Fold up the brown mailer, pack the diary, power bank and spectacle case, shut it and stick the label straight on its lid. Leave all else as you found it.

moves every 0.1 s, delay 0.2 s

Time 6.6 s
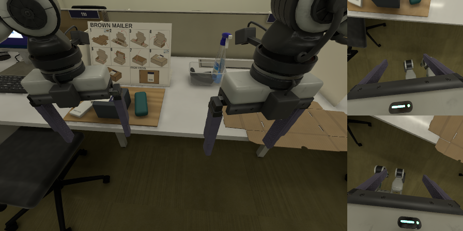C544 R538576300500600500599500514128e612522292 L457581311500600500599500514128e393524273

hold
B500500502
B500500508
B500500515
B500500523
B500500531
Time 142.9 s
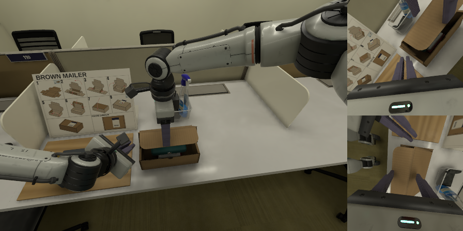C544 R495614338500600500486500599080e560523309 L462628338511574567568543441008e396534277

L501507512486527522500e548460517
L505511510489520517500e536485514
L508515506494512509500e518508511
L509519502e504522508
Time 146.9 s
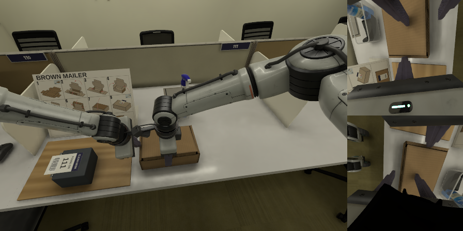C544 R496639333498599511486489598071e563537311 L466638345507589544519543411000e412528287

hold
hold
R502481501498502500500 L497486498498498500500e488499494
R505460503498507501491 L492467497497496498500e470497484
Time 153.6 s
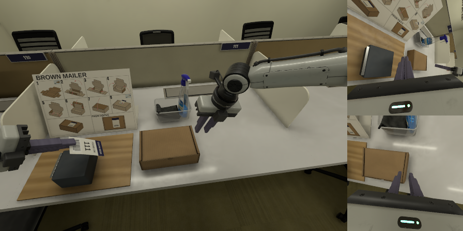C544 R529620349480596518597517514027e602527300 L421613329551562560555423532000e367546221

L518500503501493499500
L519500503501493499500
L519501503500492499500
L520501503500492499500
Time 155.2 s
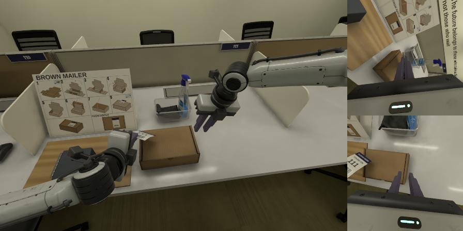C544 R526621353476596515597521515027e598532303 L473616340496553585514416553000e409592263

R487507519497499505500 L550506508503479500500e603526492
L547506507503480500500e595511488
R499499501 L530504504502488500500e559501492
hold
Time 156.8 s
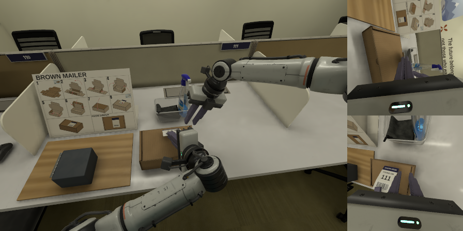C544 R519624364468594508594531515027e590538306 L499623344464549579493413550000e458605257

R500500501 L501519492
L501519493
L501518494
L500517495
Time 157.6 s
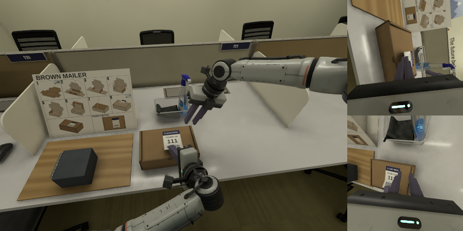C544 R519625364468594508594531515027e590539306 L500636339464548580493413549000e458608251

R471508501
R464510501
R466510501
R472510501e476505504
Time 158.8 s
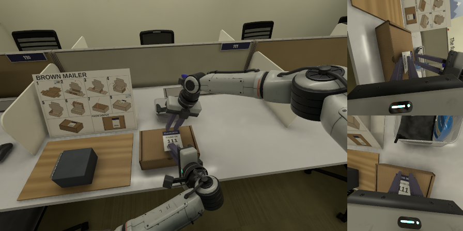C544 R499637365468594508594531514026e571547311 L500635340464548580493413549015e458608252

L503493477e499508485
R500506500 L504494476500504498500e492511480
R500506500500500499500 L504496481501510494495e478511481
R499508500501500492500 L503501489501518490500e460512477
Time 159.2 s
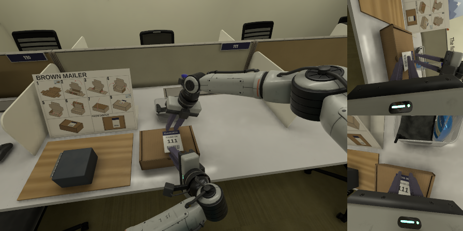C544 R499637365468594508594531514026e571547311 L501633332466549580493413550015e456611247

R499510500502500484500 L504504493502524487493e449512467
R500511500503500480500 L504505494502526485500e447508461
R500511500503500481500 L505504494502527484500e448502461
R500509500502499488500 L505503495503528484500e448495469
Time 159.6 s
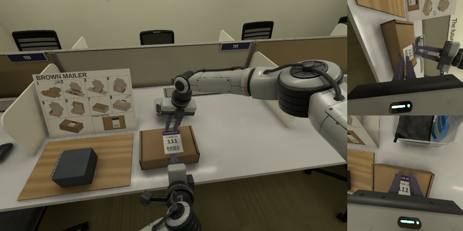C544 R499638365488599510598511514026e559544311 L503634327503550587493414550007e437616234

L505504495503528484493
L505506495502526485500
L504508497502523487500e457479510
L501513500501514491500e478488506
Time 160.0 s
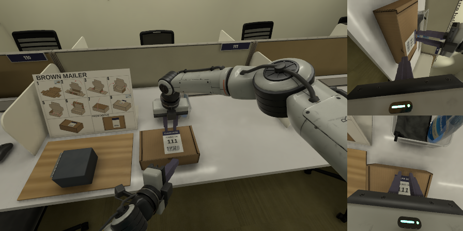C544 R499638365498599512599500515026e552544310 L505636324548541578493413550000e413610227

L499516505500506496500e494497504
L499517509e502500506
R501508498 L499514511e503500507
R502508490 L499508508500500500500e502500505
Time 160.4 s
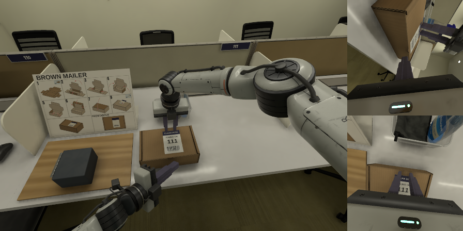C544 R499638365498599512599500515026e552544310 L505642326561536571493413550000e408608229

R504508480
R505509472499500500500
R505509469
R505509468 L499500504
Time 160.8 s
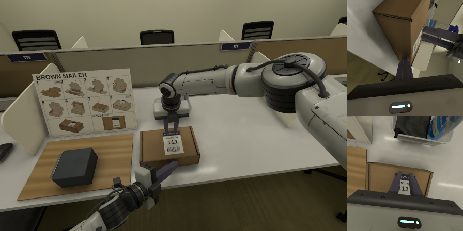C544 R500638360497599515599500515026e557540311 L505644327561536571493414550000e408608230

R504509468e510492500
R504509469e507491500
R505509469
R505508469
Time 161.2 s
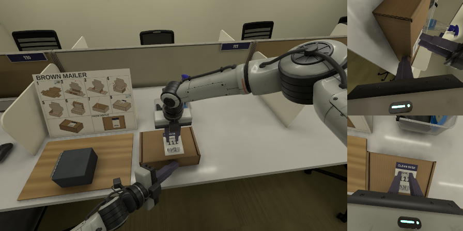C544 R501639350498599514599500515027e562536311 L505644327561535571493413550000e409608230

R506508471
R504508480
hold
hold
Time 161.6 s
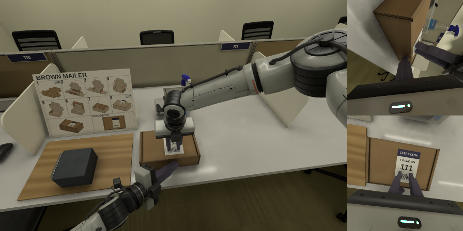C544 R502639341497599515599500515027e565533311 L505644327561536571493414550000e408608230

hold
R506488494 L492491495
R513471495498500501507e520478496 L482483488
R525464503501501504500 L474481488
R538474504503501505512 L468481494500500500510
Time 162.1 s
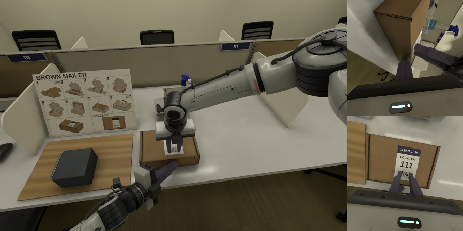C544 R504635339498599513599500515027e569528310 L503641325561536571493414550000e404605227

R545481505503500506500e557492485 L462480498500500500507
R546482506503500506506e561500480 L457478499500500500516
R546481506503501506500 L455478499
R547482505503501506506 L454479500500500500529
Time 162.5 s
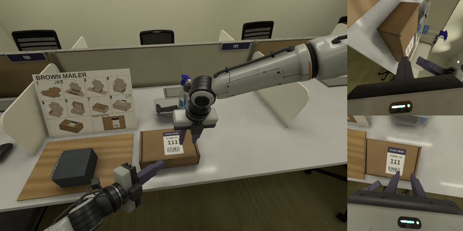C544 R521624341490598517599508515045e593523303 L488633322561536571493414550010e389594225

R547483505503500505500 L453480501
R543485505503500505500e544511467 L453481501501500500536
R527491503e529511477 L453481501
R510497501 L456482502
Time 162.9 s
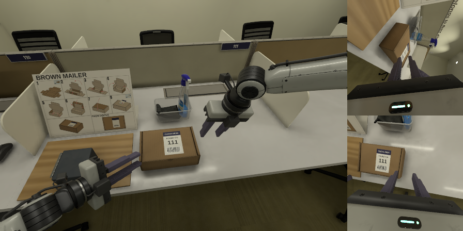C544 R541616344481596522598516515050e616526289 L467623322560536571493414550043e375576221

L472489502
hold
L500500500
hold
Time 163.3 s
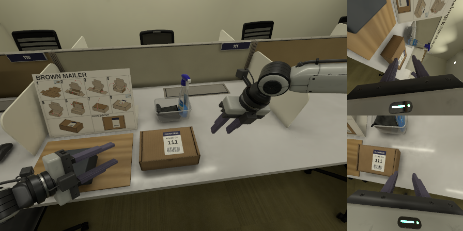C544 R545614344479595523597518515050e618527288 L453617322561536571493413549050e371563219

hold
hold
R499501500
L500501501
hold
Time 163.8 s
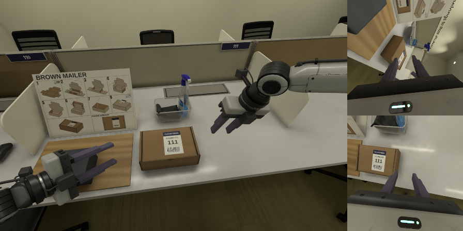C544 R545614344480595523597517515050e618527288 L453617322561536571493413549050e370563219

L500501500
hold
hold
hold
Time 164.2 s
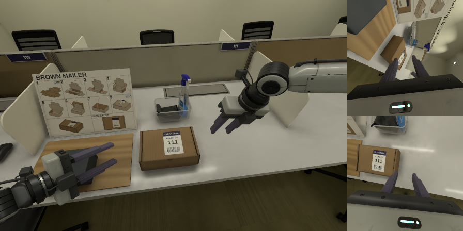C544 R545614344480595523597517515050e618527288 L453617322561536571493413549050e371564219

hold
hold
hold
hold
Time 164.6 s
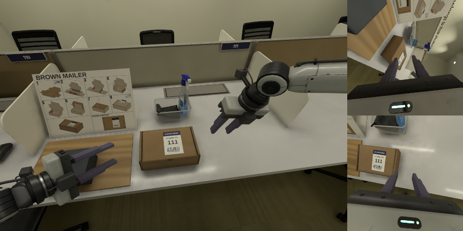C544 R545614344480595523597517515050e618527288 L453617322560536571493413549050e371564219

hold
hold
hold
hold
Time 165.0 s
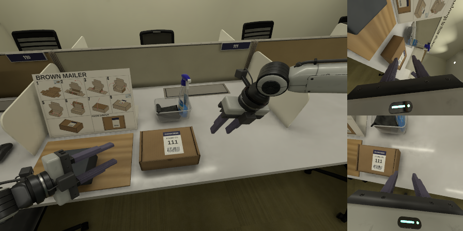C544 R545614344480595523597517515050e618527288 L453617322560536571493413549050e371564219

done
